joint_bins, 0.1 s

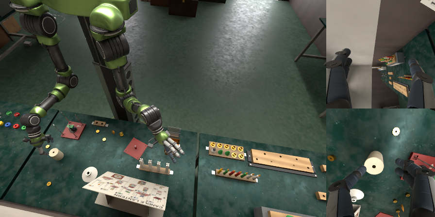R joints -7 -1 99 17 -62 153, 512 -136 122, -1 0 -100, -85 -52 1, 65, tips 0 -42 146, 12 41 147, -12 40 146. L joints 60 -5 132 -1 -85 0, 340 664 411, 49 86 -14, -8 -12 -99, 126, tips 0 75 145, 12 -74 147, -12 -74 147. Torso joints 732. Base. Camera 618 694 1176, -54 -21 -81, -40 92 3

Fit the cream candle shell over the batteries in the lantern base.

127 129 126 127 129 129 133 128 128 128 128 128 128 128 128 128 128 128 128 128 128 128 255 128 128 128 128 128 128 128 128 128 128 128 128 128
